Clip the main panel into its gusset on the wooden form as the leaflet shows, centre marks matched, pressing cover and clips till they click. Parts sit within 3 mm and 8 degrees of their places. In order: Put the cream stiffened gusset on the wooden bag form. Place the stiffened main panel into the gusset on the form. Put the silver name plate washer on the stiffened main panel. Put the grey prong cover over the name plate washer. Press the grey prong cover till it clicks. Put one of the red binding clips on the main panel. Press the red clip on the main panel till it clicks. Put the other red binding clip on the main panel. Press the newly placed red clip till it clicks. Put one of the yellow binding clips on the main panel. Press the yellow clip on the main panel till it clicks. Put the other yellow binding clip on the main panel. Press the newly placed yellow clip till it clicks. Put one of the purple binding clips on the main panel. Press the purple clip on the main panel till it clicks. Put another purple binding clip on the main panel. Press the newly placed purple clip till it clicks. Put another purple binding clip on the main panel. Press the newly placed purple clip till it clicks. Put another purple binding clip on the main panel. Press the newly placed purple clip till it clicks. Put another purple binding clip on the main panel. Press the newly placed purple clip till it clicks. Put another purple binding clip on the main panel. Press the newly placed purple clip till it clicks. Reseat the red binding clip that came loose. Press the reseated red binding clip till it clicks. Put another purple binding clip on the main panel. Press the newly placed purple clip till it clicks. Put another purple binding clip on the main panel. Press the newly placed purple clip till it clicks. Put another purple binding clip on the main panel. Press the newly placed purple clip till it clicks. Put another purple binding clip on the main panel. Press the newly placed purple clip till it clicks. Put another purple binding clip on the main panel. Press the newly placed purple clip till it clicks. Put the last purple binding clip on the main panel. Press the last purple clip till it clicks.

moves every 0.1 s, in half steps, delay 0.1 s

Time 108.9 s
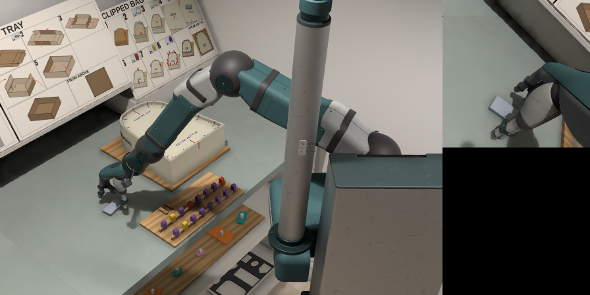C537 R428784568494600494415498553044t515506627i518592628m505539588e507664534

Rm500502497
Rm500502497
Rt500509501i500495501
R500502500t500516500i500483499
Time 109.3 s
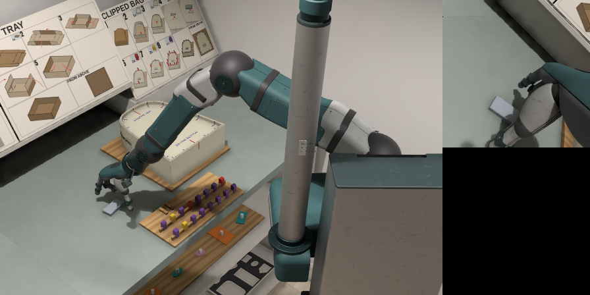C537 R428784568494600494415498553071t515488623i515605624m506543575e507664534

R498504502t500516497i500484498
R498504502502500502500t500513491i500487491
R498504502t500513484i501488484
R498504502t500511486i501489486
